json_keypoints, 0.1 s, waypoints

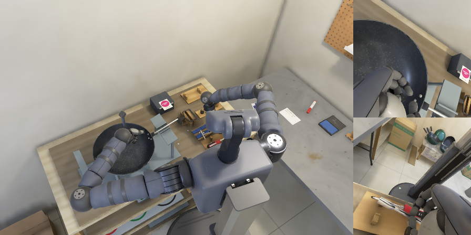R 439 -190 95, 0 -12 -99, -100 0 0, 0, tips 18 38 106, 19 52 108, 7 45 63, -10 43 56, -22 42 51. L 454 248 257, 23 -81 -54, -53 -57 63, 4, tips 18 -33 106, 18 -61 107, 7 -43 74, -10 -40 66, -21 -39 60. Base. Camera -417 386 1478, 58 -22 -78, -33 -94 2
{"right": {"points": [439.3, -175.7, 214.3, 449.2, -189.8, 95.1, 429.2, -189.9, 95.2], "thumb": [17.6, 38.0, 106.0], "index": [19.2, 52.4, 108.2], "middle": [6.7, 44.7, 62.9], "ring": [-10.3, 43.2, 55.9], "little": [-22.0, 41.6, 51.1]}, "left": {"points": [426.4, 345.1, 321.4, 448.2, 241.3, 264.1, 460.6, 254.7, 249.3], "thumb": [17.8, -33.5, 106.2], "index": [18.0, -60.8, 107.4], "middle": [6.6, -43.2, 73.9], "ring": [-9.6, -40.3, 65.5], "little": [-21.4, -39.0, 59.6]}, "base": [0.0, 0.0, 0.000]}

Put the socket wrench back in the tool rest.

{"right": {"points": [441.4, -193.3, 204.3, 453.7, -205.5, 85.1, 433.7, -209.1, 85.2], "thumb": [19.7, 51.0, 98.0], "index": [22.0, 38.4, 98.1], "ring": [-10.4, 43.5, 55.5], "little": [-21.5, 41.6, 51.2]}, "left": {"points": [426.2, 345.1, 321.6, 447.8, 241.1, 264.4, 460.4, 254.7, 249.4], "thumb": [16.9, -33.1, 106.0], "index": [17.7, -60.9, 107.5], "middle": [6.5, -43.5, 74.2], "ring": [-9.6, -40.5, 64.8], "little": [-21.1, -39.4, 58.8]}, "base": [0.0, -0.1, -0.001]}
